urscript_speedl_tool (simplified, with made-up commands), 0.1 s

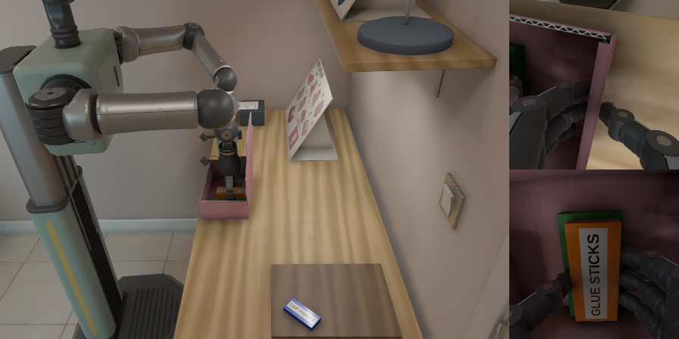R -111 862 1128, 1 100 -2, 3 2 100, 41, tips 0 -29 145, 23 31 146, 0 30 146, -23 29 146. L -127 847 1260, 0 99 -17, -4 17 98, 5, tips 0 12 145, 23 -9 147, 0 -11 146, -23 -24 146. Base. Camera 903, -2 57 82, 100 4 0

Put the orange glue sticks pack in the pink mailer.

right: speedl(in_tool([0.001, 0.005, 0.000, 0.00, 0.00, 0.00]), a=5)
right: rq_move(171)
right: set_thumb([0.000, -0.015, 0.000])
right: set_index([0.000, 0.010, 0.000])
right: set_middle([0.000, 0.015, 0.000])
right: set_ring([0.000, 0.010, 0.000])
left: speedl(in_tool([0.000, 0.000, 0.000, 0.00, 0.00, 0.00]), a=5)
left: rq_move(255)
left: set_thumb([0.000, 0.010, 0.001])
left: set_index([0.000, 0.000, 0.000])
left: set_middle([0.000, 0.000, 0.000])
left: set_ring([0.000, 0.000, 0.000])
set_base([0.000, 0.000, 0.00])
